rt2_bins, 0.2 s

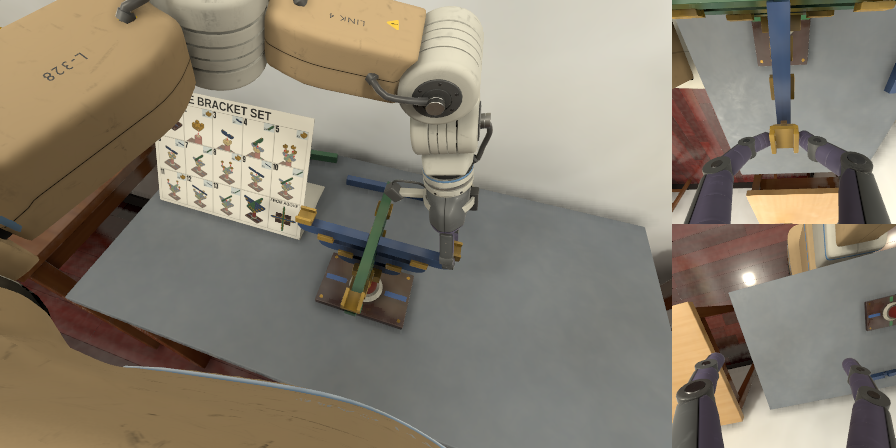R 339 -365 413, 0 0 -100, 21 98 0, 126, tips 0 -74 146, 0 74 147. L 403 -39 253, 2 -29 -96, 100 8 0, 25, tips 0 22 145, 0 -20 146. Base. Head 23 54. Camera 84 26 701, 53 23 -82, 39 -92 0

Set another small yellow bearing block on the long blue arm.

0 128 128 128 128 128 128 0 128 128 128 128 128 128 128 128 124 129 127 126 235 128 128 128 128 128 128 128 128 128 128 128
